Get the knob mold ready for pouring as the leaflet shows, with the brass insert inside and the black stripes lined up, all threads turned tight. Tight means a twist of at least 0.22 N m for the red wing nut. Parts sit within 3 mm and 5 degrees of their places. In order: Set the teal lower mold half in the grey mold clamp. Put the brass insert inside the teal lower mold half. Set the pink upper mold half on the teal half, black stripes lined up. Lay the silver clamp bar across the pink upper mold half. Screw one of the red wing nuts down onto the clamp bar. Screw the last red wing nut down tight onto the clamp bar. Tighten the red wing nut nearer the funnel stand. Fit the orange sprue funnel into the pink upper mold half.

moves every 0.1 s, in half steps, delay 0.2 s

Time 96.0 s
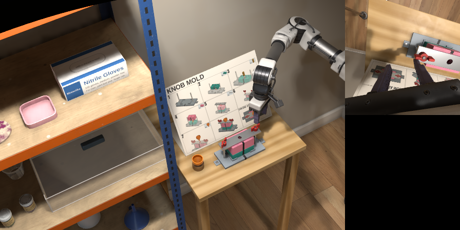C548 R555876572499600500445499416050e599831650

R496484490500486498500
R484478490
R455484463
R445504450
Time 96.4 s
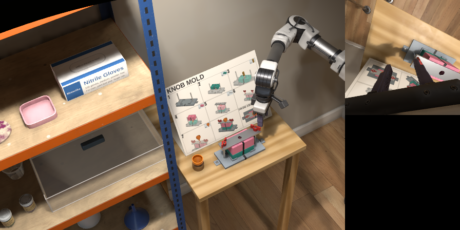C548 R556874569500600500458500409050e597827648

R465530467
R490538492
R500528502
R500514502
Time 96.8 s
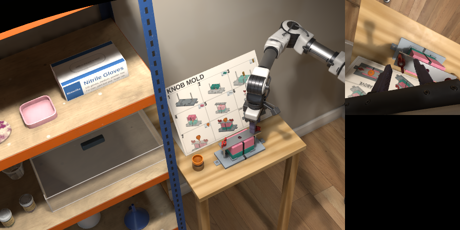C548 R548876561500600501458500409050e590827640

R500506500
hold
hold
R502500502
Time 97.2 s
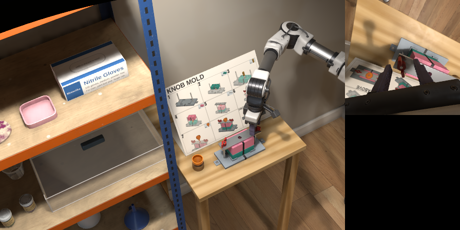C548 R548879561500600500458500409050e590829641

R504500502500500500460
R504500502500500500460
R502500500500500500460
R500500500500500500460
R500500500500500500467
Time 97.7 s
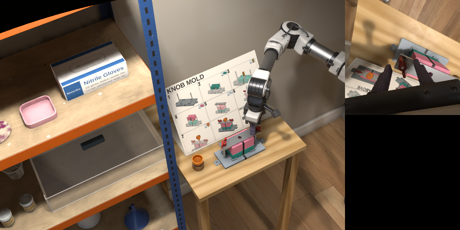C548 R548879562499600500458500409048e590829641

R500500500
R500500500500508500500
R500500500500546500500
R500500500500586500500
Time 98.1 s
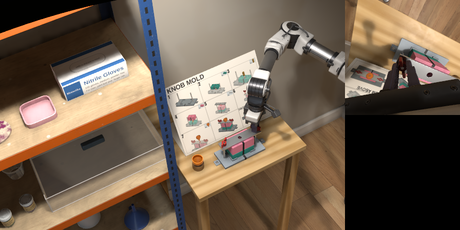C548 R548879562499600500458500409018e590829641

R500500502500608500500
R500500502500612500500
R500500500500614500500
R500500500500614500500
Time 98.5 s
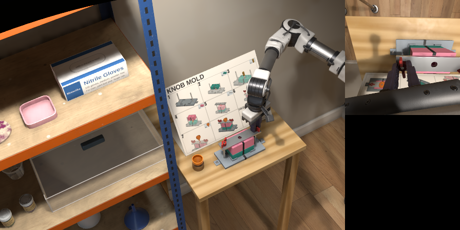C548 R548879562500600500419500441018e591826641

R500500500502612500500
R500500500502612500500
R500498500500614500500
R500498500500610502500e504490500
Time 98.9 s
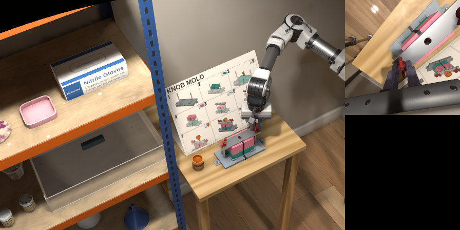C548 R548879562500600500402500518018e592819641

R500498500500590502500e496514502
R500498500500568500500
R500498500500556500500
R500498500500554500500
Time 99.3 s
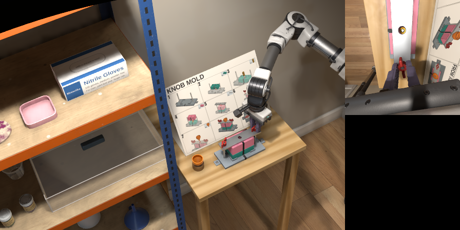C548 R548879562499600500440500580018e593817640

R500498500500554500500
R500498500500552500500e500502500
R500498502500540500500e496518504
R500500500500526500500e494522504
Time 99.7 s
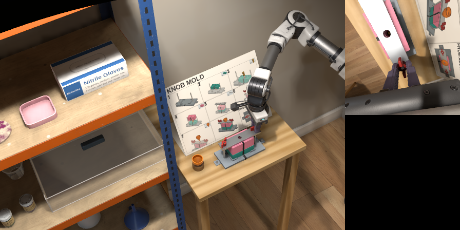C548 R548879562499600500475500597018e594815640

R500500500500518500500
R500500500500518500500
R500500500500518500500
R500500502500520500500
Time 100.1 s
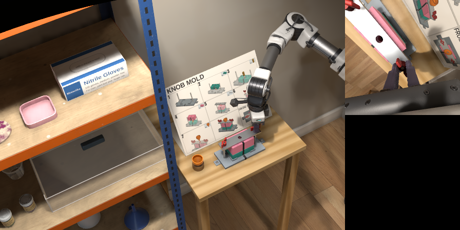C548 R548879562499600500497500600017e593818640

R500500502500532500500
R500500500502544500500
R500500500502540500500
R500500500500528500500
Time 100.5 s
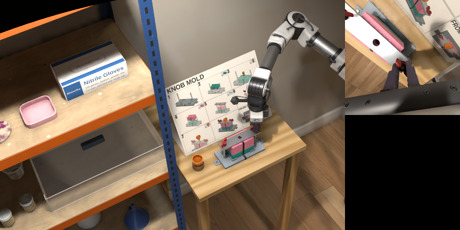C548 R548879562499600500513501599017e593816640

R500500502500520500500e500506504
R500500502500518500500e496518506
R500500500500520500500e494520504
R500500500500520500500e496516504
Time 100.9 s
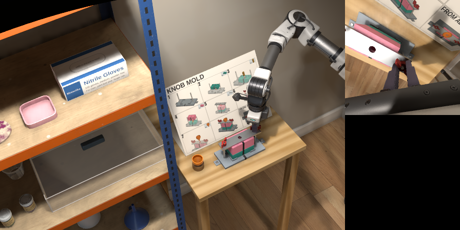C548 R548879562499600500534500594017e594815640

R500500500500520500500
R500500500500496500500
R500500500500490500500
hold
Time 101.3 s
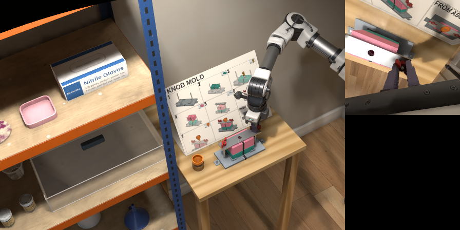C548 R548879562499600500546501589017e593818640

hold
hold
R500500500500500500533
hold
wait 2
